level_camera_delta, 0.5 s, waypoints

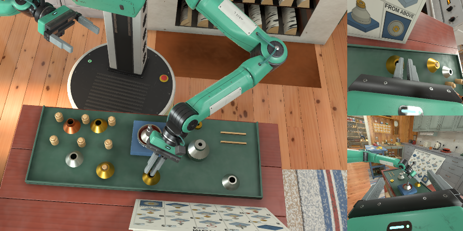R -202 916 750, 83 7 -55, -52 -25 -82, 110. L 10 1171 441, -46 69 -57, -89 -38 26, 10. Base. Camera 1233, 6 88 48, 100 -7 0

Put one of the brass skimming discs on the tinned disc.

R500500500500500500500 L495520501 B500500500
